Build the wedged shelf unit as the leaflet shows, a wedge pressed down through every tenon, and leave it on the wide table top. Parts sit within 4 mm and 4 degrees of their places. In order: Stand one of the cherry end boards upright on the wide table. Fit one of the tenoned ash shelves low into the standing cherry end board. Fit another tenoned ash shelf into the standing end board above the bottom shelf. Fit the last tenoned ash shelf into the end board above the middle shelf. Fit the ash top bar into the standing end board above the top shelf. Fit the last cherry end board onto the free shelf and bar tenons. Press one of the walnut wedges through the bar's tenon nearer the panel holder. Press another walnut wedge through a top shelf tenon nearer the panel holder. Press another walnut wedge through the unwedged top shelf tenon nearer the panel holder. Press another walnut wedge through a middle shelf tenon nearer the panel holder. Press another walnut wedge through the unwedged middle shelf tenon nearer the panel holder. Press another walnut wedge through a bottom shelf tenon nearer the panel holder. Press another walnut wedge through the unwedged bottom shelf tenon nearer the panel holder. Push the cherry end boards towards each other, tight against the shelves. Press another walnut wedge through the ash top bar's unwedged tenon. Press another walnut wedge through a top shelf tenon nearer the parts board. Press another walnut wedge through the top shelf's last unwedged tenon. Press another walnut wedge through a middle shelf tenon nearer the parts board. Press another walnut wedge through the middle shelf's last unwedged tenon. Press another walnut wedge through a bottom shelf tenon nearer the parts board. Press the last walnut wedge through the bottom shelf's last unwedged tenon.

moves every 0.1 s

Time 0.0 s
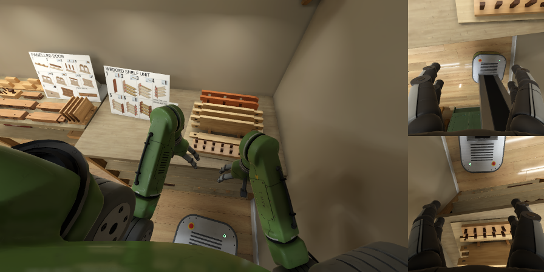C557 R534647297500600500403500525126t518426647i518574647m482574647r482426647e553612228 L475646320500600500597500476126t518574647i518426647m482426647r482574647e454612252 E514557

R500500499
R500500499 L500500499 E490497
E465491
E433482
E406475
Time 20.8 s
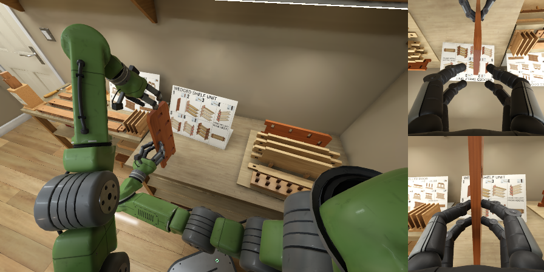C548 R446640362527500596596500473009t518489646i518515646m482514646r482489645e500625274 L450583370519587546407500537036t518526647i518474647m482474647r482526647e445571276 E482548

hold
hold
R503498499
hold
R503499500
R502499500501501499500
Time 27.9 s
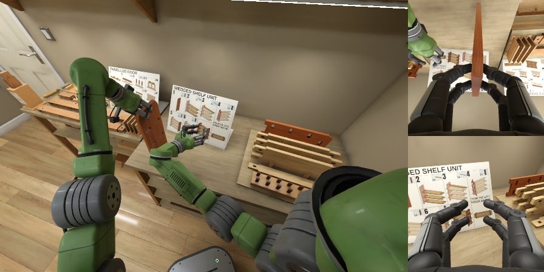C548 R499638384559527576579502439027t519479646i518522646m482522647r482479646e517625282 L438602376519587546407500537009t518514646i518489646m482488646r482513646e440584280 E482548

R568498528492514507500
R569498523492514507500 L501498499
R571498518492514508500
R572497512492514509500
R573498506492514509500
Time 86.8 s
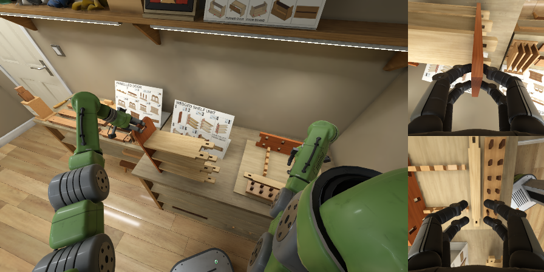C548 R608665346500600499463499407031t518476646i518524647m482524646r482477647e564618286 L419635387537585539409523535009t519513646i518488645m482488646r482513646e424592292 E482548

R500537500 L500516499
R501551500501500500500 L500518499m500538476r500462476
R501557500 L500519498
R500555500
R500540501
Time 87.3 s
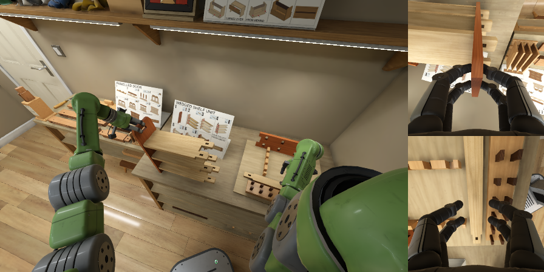C548 R608692346499600499463499407046t518469646i518532647m482532646r482469647e563629286 L419635387536584540409523535009t518513646i518488645m482487646r482513646e423592292 E482548

R499524501
R499510501
hold
R499500500
R499500500500500499500
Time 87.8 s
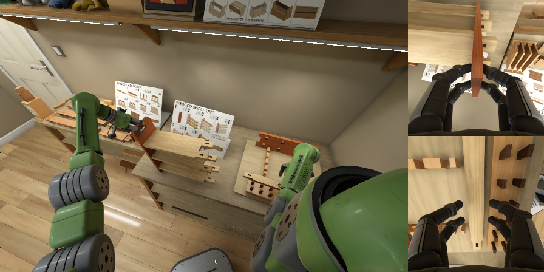C548 R609696347500600500463500407046t518469646i518532647m482532646r482469647e563631285 L419635387536584540409523535009t518513646i518488645m482487646r482513646e424592292 E482548

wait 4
R498500501
R498500502
hold
hold
hold
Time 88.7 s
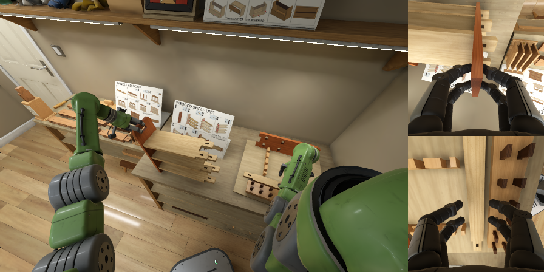C548 R609696347500600500463500407046t518469646i518532647m482532646r482469647e562631285 L419635387536584540409523535009t518513646i518488645m482487646r482513646e424592292 E482548

R500507503
R501515506
R502520508
R503523509
R501521507
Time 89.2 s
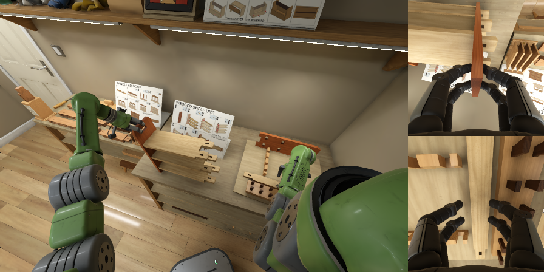C548 R610704350500600500463500407046t518469646i518532647m482532646r482469647e565632289 L419635387536584540409523535009t518513646i518488645m482487646r482513646e424592292 E482548

R500515505
R500508505
R501506507
R502505509i500497500m500497500
R502503509i500495500
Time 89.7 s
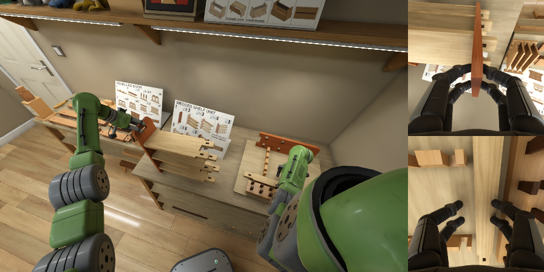C548 R612707353500600499463499407051t518469646i518536647m482536646r482469647e568631293 L419635388537584540409523535009t518513645i518488645m482487646r482513646e424592293 E482548

R500499504i500493500m500493500
R498496496i500493500m500494501
R496496492
R494497491i500499500m500500501
R495498494i500502500m500501500
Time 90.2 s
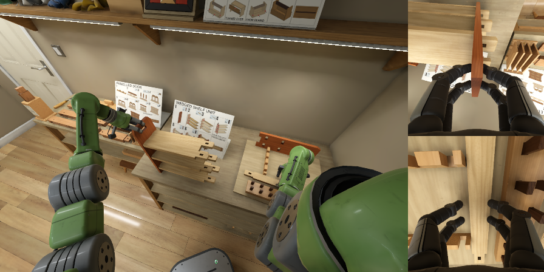C548 R610706351500600500463500407044t518469646i518529647m482530647r482469647e565632289 L419635387536584540409523535009t518513645i518488645m482487646r482513646e423592292 E482548

R498499498
Rm500501499
hold
hold
Rm500501500
R498501501
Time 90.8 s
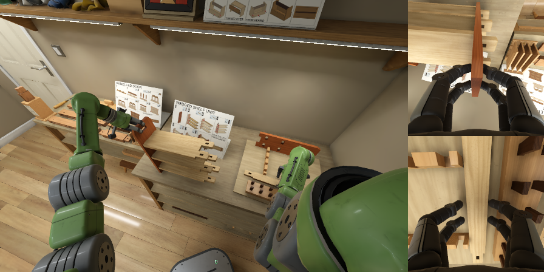C548 R610706350500600500463500407046t518469646i518531647m482531646r482469647e565632289 L419635387536584540409523535009t518513645i518488645m482487646r482513646e424592292 E482548

R498504501499501500500
R499506500
R499508500500501500500
R499508501
R499507501
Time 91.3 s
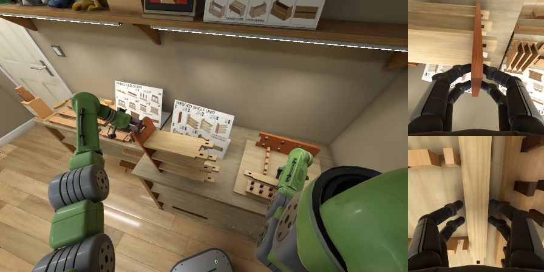C548 R610710350500600500462500408046t518469646i518532647m482532646r482469647e565632289 L419635387536584540409523535009t518513645i518488645m482487646r482513646e424592292 E482548

R499505501
R498504501
R498504500
hold
hold
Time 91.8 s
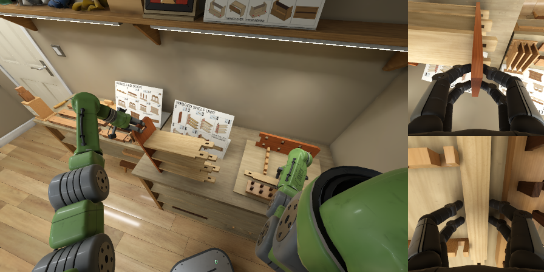C548 R610710350500600499462499408046t518469646i518531646m482532646r482469647e566632290 L419635387536584540409523535009t518513645i518488645m482487646r482513646e424592292 E482548

Rt500504500i500495500m500495500r500505500
hold
Rt500504500i500501500m500501500r500505500
Rt500499500i500502500m500502500r500501500
Rt500510498i500484496m500484496r500516496
Rt500521493i500468489m500468489r500531488
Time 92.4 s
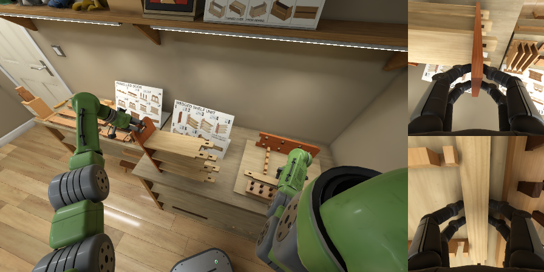C548 R610711350500600499462499408039t518473646i518528646m482529646r482474647e566632290 L419635387536584540409523535009t518513645i518488645m482487646r482513646e424592292 E482548

Rt501529488i500457480m500457480r500541479
Rm500459481
R498499500i500460481
R498494500t500528488r500540480 L502519498499500500500
R498485500 L505519497499499501500
R499474500 L510519495499499503500
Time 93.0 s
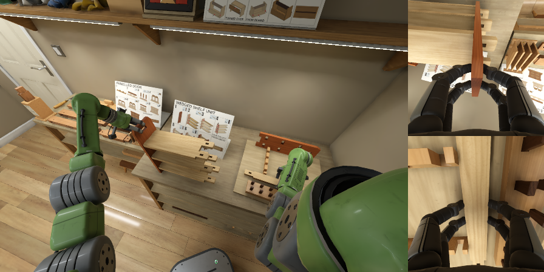C548 R610708350500600500462500408037t518474646i518527646m482528646r482474646e565632289 L419635387535584541409521535009t518513645i518488645m482487646r482513646e424594291 E482548

R496468502 L515518493500500504500
R492466506 L518518492500500505500
R482466513 L517518493500500505500
R469466523 L512519495499500503500
R456467531499500500500 L506520497499500501500
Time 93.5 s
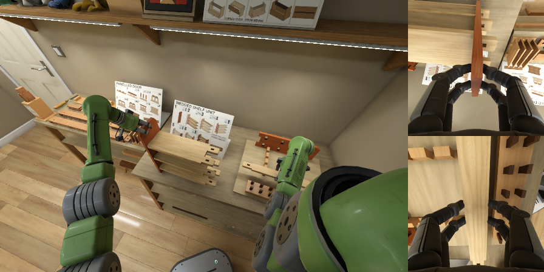C548 R602690355501600500462500408037t518474646i518527646m482528646r482474646e561628290 L427634384528585544407512536009t518513645i518488645m482487646r482512646e430599287 E482548

R449468536
R445468536498500501500
R444468533
R442468530
R441469527499500500500
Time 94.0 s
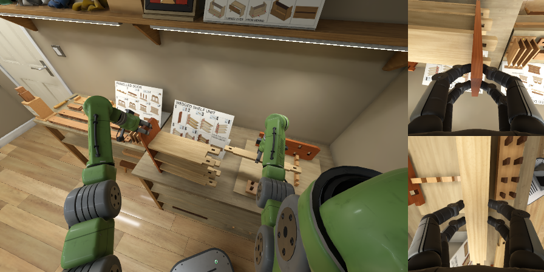C548 R578675370500600499462499408037t518474646i518527646m482528646r482474646e554619299 L428634384528585544407511536009t518513645i518488645m482487646r482512646e431600285 E482548

R439468524498500500500
R438468520
R437469516
R436470512498501500500
R436470509
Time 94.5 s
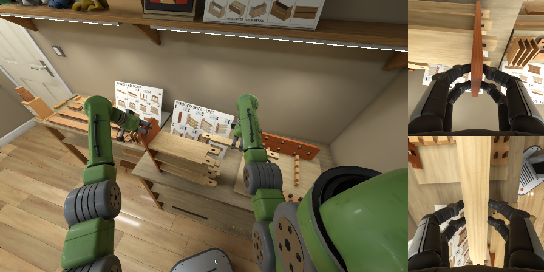C548 R542656380501600496461497408037t518474646i518527646m482528646r482474646e542607308 L428634384528585544407512536009t518513645i518488645m482487646r482512646e431600286 E482548

R436470505499500500500
R435470500499499500500
R436471495499499499500
R436472490499500498500
R437474485499500498500
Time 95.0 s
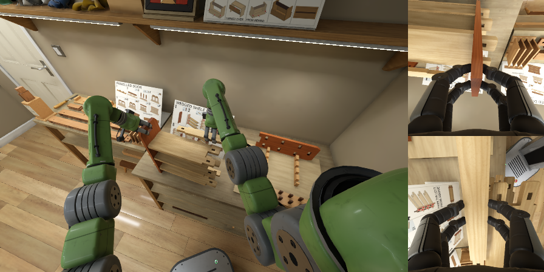C548 R509640378504600495461497408037t518474646i518527646m482528646r482474646e528593310 L428634384528585544407512536009t518513645i518488645m482487646r482512646e432600285 E482548

R440477481499499498500e473483494
R447483477500499497500e475492491
R458489479501499497500
R473495486501500497500
R486499493
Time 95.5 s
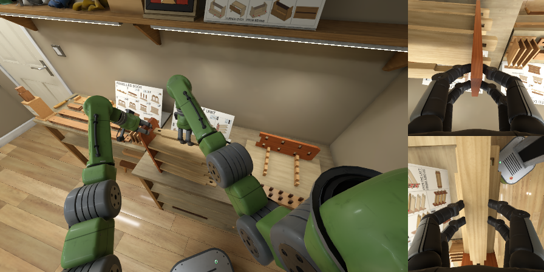C548 R485632368510599497462500408037t518474646i518527646m482528646r482474646e516587306 L428634384528585545407512536009t518513645i518488645m482487646r482512646e432600286 E482548

hold
hold
hold
hold
hold
hold
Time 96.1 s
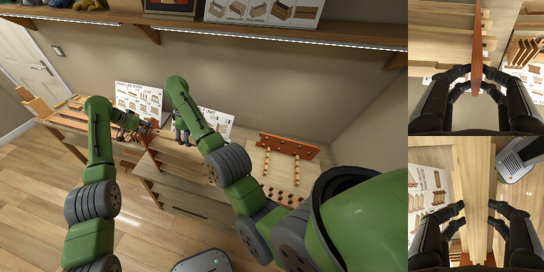C548 R483632367510599496462500408037t518474646i518527646m482528646r482474646e515587305 L428634384528585544407512536009t518513645i518488645m482487646r482512646e432600286 E482548

R499501503
R499502503
hold
hold
hold
R496498503
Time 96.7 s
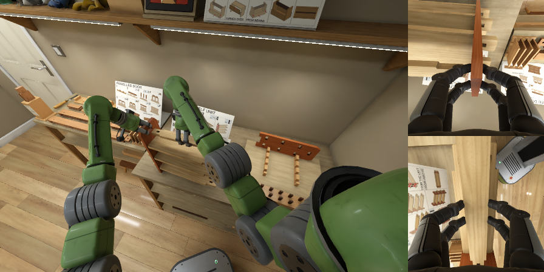C548 R483632367510599496462500408037t518474646i518527646m482528646r482474646e515587306 L428634384528585544407512536009t518513645i518488645m482487646r482512646e432600286 E482548

R493497504499500500500
R490497505e493498508 Le501506499
R489499506e492499507
R489500506499500500500e493498506
R490500505e493499506 Le501506499
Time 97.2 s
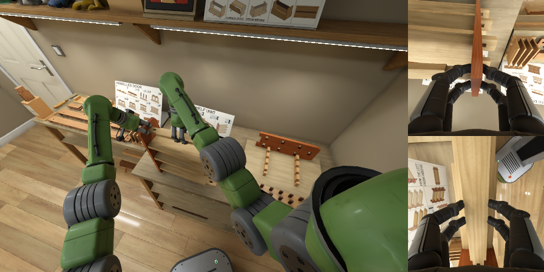C548 R479631369510599495462499408037t518474646i518527646m482528646r482474646e512585309 L428633384528585545407512536009t518513645i518488645m482487646r482512646e432599285 E482548

R492501505e494500504
R493501504
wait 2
Ri501459480m501460481r501540480
hold
R498500502
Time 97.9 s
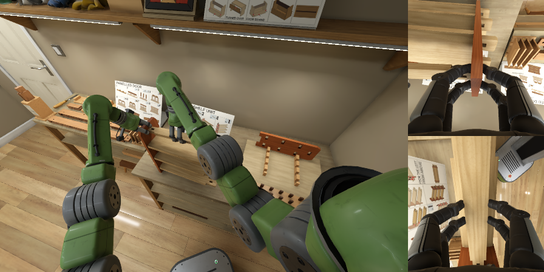C548 R476631370510599495461499408037t518474646i518527646m482528646r482474646e510585310 L428633384528585544407512536009t518513645i518488645m482487646r482512646e432599285 E482548

R494501503
R489501505i501460480m501460481r501540480
R484502507i501460480m501460481r501540480
R481502509i501459480m501460481r501540480
R483503508i501459480m501460481r501540480
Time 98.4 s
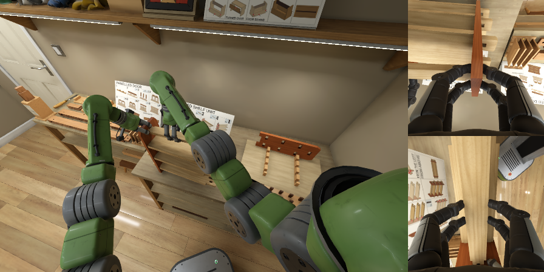C548 R470631373510599494461498408037t518474646i518527646m482528646r482474646e506584314 L428633384528585545407512536009t518513645i518488645m482487646r482512646e432599285 E482548

R486503507500500501500i501460480m501460481r501540480
R489503505501500502500i501459480m501460481r501540480
R493504504501500502500i501460480m501460481r501540480
R497506502502500504500i501459480m501460481r501540480
R498506502502500505500i501459480m501460481r501540480 L502520499497500500500
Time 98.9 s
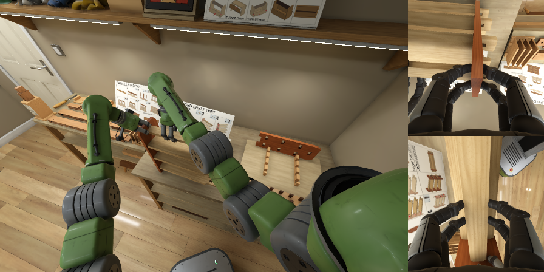C548 R466634374506600496462499408037t518474646i518527646m482528646r482474646e505585315 L427633384528585545407512536009t518513645i518488645m482487646r482513646e432598285 E482548

R499506501502500504500i501459480m501460481r501540480
R498504501501500503500i501459480m501460481r501540480
R498504501500500502500i501459480m501460481r501540480
Ri501459481m501460481r501540481
R496503502i501459481m501460481r501540481
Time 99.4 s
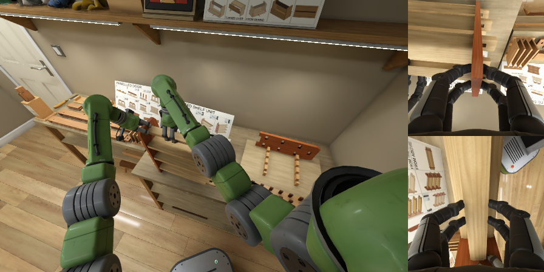C548 R466634374503600498462499408037t519474646i518527646m482528646r482474646e506589314 L427633384527585544407511536009t518513645i518488645m482487646r482512646e431598286 E482548

Ri501459481m501460481r501540481
R496504502t500521492i501468487m501468487r501531487
Rt500507498i500488497m500488497r500511497
Rt500499500i500500501m500500501r500499500
Rt500499500i500501500m500501500r500499500
Rt500498500i500501500m500501500r500499500
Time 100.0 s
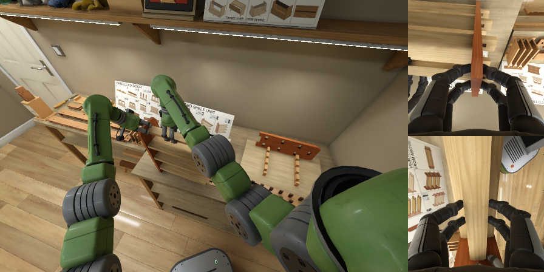C548 R466635374502600498462499408041t519472646i518529647m482530647r482472646e506589314 L427633384527585544407511536009t518513645i518488645m482487646r482512646e432598286 E482548

Rt500498500i500502500m500502500r500499500
Rt500495500i500505500m500505500r500494500
Rt500493500i500506500m500506500r500491500
Rt500495501
Rr500496500
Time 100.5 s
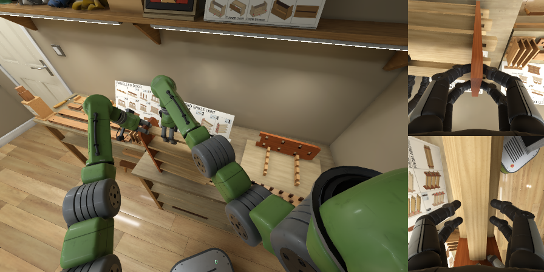C548 R466635374502600498462499408054t519465646i518535647m482535646r482464646e506589314 L428633384528585544407512536009t518513645i518488645m482487646r482512646e432598286 E482548

R499500501m500501500
R499496502
R500491502t500499500
R505484499
R513481495
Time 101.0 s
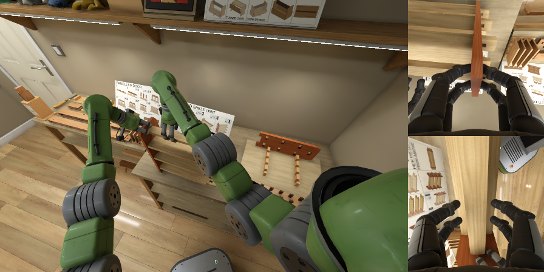C548 R468630373502600498462499408055t519464647i518536646m482536646r482464646e507586313 L428633384528585544407512536009t518513645i518488645m482487646r482512646e432598286 E482548

R527483491
R538486487500502500500
R539488488499507500500
R533489494499514500500e519495489 L500521499498499500500e501506499
R520491506499525500500e511493501 L494521501498499498500e497506500
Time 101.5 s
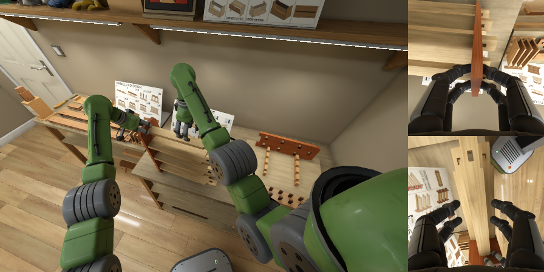C548 R485622368500600499448499415056t519464647i518536646m482536646r482464646e517584306 L427633384528585545407512535009t518513645i518488645m482487646r482512646e431598286 E482548

R509492517499535501500e504491510 L488522504497499496500e492504504
R505495524500540501500 L480524507496500494500
R507498528500542501500 L476525508495500493500
R514500531501544502500 L481524506495499494500
R521503532501544502500 L489523503496499496500
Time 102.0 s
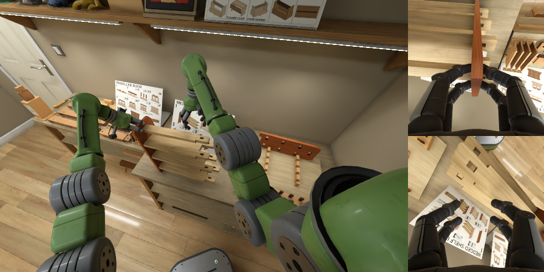C548 R492620381496600500403496476056t519464647i518536646m482536646r482464646e522579312 L419635387536584542409522534009t518513645i518488645m482487646r482512646e426593290 E482548

R529507531502543502500 L497521500
R536510531503543502500
R544515530503543503500
R550519528503543503500 L503520497
R557524525503542502500
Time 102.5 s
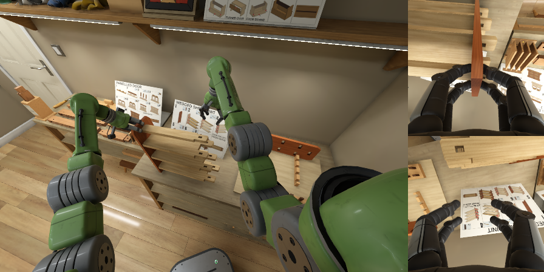C548 R511626396494600506412492546056t519464647i518536646m482536646r482464646e530579319 L418635388536583542409523534009t518513645i518488645m482487646r482512646e424592291 E482548

R561526522503541502500
R563528517503538502500
R565529512504535501500
R566529506504533501500
R566530502504531501500
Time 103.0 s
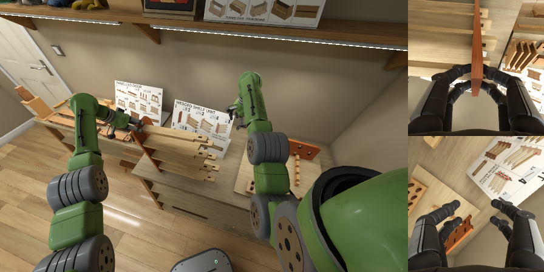C548 R545640404498599514463486592056t519464647i518536646m482536646r482464646e545587319 L418635388536583542409523534009t518513645i518488645m482487646r482512646e424592291 E482548

R566530499504529501500
R565530495504527501500
R565530491504526501500
R564528488503525501500 L501520498498500499500
R561527486503523501500
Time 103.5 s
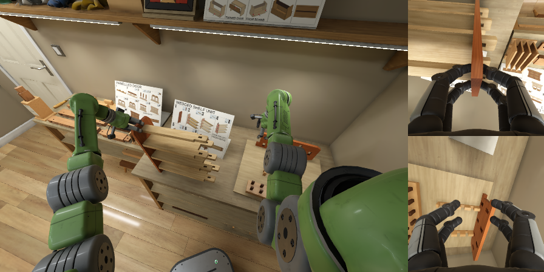C548 R585657400504598520518479596056t519464647i518536646m482536646r482464646e558595314 L418635388537583542409523535009t518513645i518488645m482487646r482512646e423592292 E482548

R556526486503521500500
R542519489503515499500
R527512493502509499500
R511506497501504500500
hold
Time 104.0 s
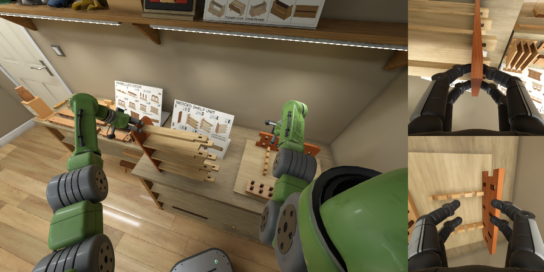C548 R602665396508597523537476590056t519464647i518536646m482536646r482464646e566600311 L417635388537583542409523535009t518513645i518488645m482487646r482512646e423592292 E482548

R498500501500500499500
hold
hold
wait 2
R498499500
hold
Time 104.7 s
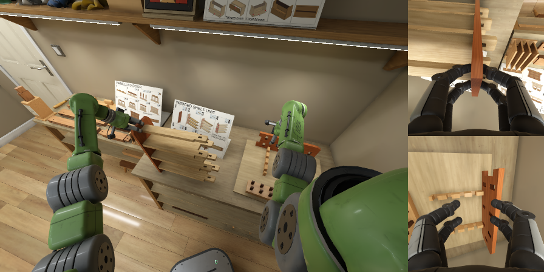C548 R602665396508597523537476590056t519464647i518536646m482536646r482464646e565600311 L418635388537583542409523535009t518513645i518488645m482487646r482512646e423592292 E482548

R498499500
hold
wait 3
L500521498 B500498500
L498521497 B500497500
L497520497 B499495500
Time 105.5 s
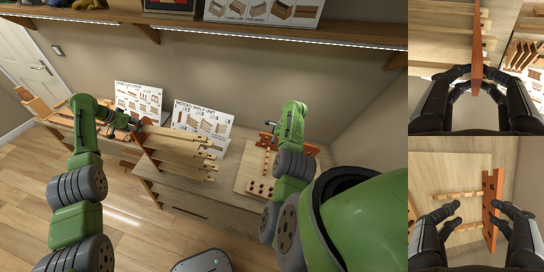C548 R602664396508597523537476590056t519464647i518536646m482536646r482464646e566600311 L417635388537583542409523535009t518513645i518488645m482487646r482512646e423592292 E482548

L496520497 B499494500
L494520497 B499492500
L493520496 B499491500
L492520496 B498490500
L491521496 B498489501
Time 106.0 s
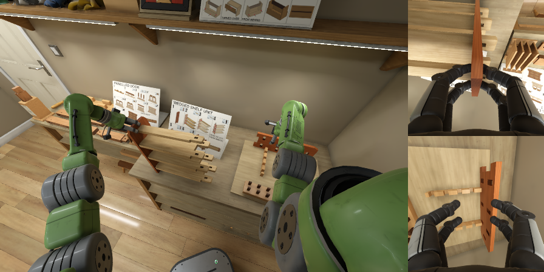C548 R602664395508597523537476590056t519464647i518536646m482536646r482464646e566600311 L413635387537583542409523535009t518513645i518488645m482487646r482512646e421591292 E482548

L489521496 B499487501
L488521495 B499486500
L487520496 B498486500
L487520496 B498485501
L487520495 B498484501
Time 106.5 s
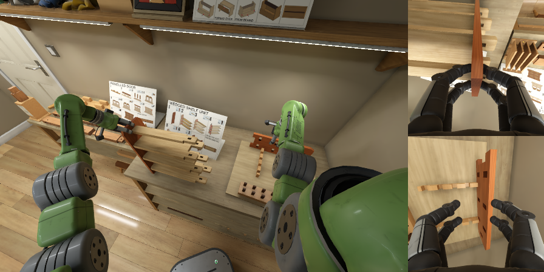C548 R602664395508597523537476590056t519464647i518536646m482536646r482464646e566600311 L406635386537583541409523535009t518513645i518488645m482487646r482512646e417590292 E482548

L486520495498500500500 B498484500
L486520495 B498484500
L485521495 B498484500
L485521495 B498483501
L486521495 B498483501
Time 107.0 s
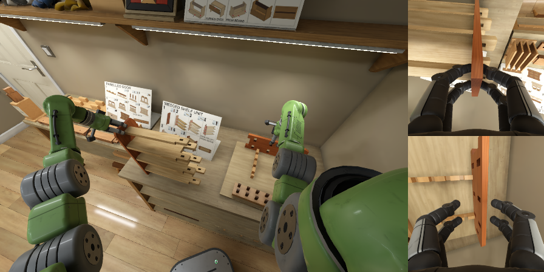C548 R602664396508597523537476590056t519464647i518536646m482536646r482464646e565600311 L397635384537583541409523535009t518513645i518488645m482487646r482512646e412587292 E482548

L486520495 B498484500
L486521496 B498485500
L487521496 B498485500
L488521496498500499500 B498486500
L489521496 B498487500
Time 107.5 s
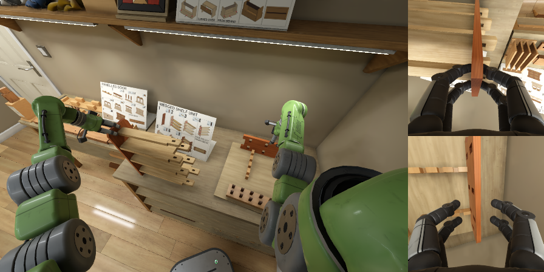C548 R602664396508597523537476590056t519464647i518536646m482536646r482464646e566600311 L390635383537583541409523535009t518513645i518488645m482487646r482512646e408584293 E482548

L490521496 B499488501
L491521496 B499489501
L492521497 B499490500
L493521497 B499491500
L495520497 B499493500
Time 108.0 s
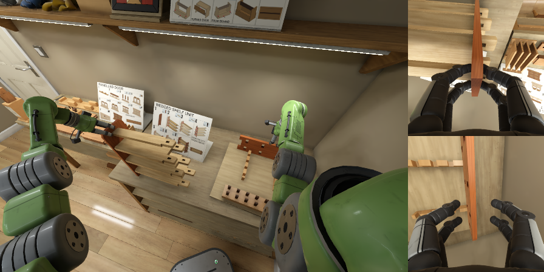C548 R601664395508597523537476590056t519464647i518536646m482536646r482464646e566600311 L384635382537583541409523535009t518513645i518488645m482487646r482512646e404581293 E482548

L497520497 B499495500
L498521498 B499496500
hold
L501521498
hold
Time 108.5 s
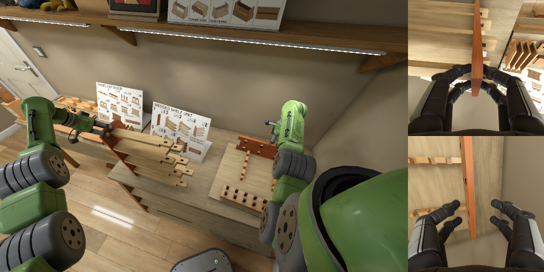C548 R601664396508597523537476590056t519464647i518536646m482536646r482464646e565600311 L382635382537583541409523535009t518513645i518488645m482487646r482512646e402580294 E482548

hold
L498502501500500500500
hold
hold
hold
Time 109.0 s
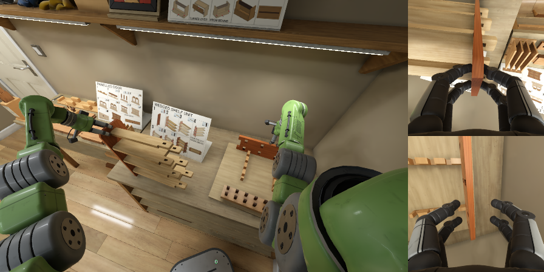C548 R602664395508597523537476590056t519464647i518536646m482536646r482464646e566599309 L382634381537584541409522536009t519513645i518488645m482487646r482512646e403580292 E482548

hold
hold
hold
hold
Rt500502500i500498500m500498500r500502500
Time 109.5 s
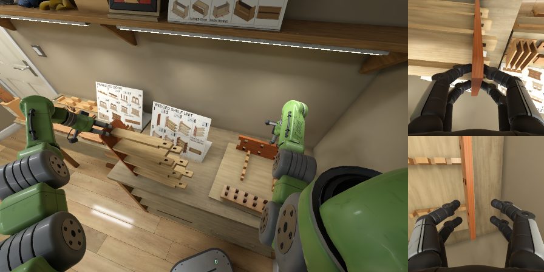C548 R602664395508597523537476590056t519464647i518536646m482536646r482464646e566600310 L382634381537584541409522536009t519513645i518488645m482487646r482512646e403580292 E482548

Rt500508500i500492500m500492500r500508500
Rt500512500i500488500m500488500r500512500
Rt500512500i500488500m500488500r500512500
Rt500503499i500496499m500496499r500504499
Rt500512496i500483495m500483495r500517495
